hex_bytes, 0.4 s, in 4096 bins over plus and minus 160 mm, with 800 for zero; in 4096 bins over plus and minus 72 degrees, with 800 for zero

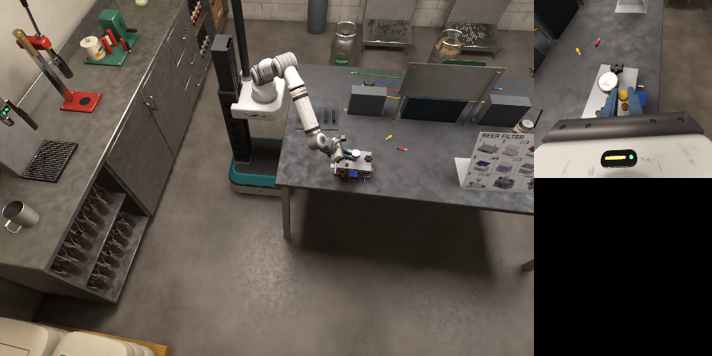R 322 1331 938, 76 65 6, 9 -1 -100, 17. Base. Camera 1493, -5 85 53, 100 6 0

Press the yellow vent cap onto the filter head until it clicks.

7217FF87A800800800FFF800800800
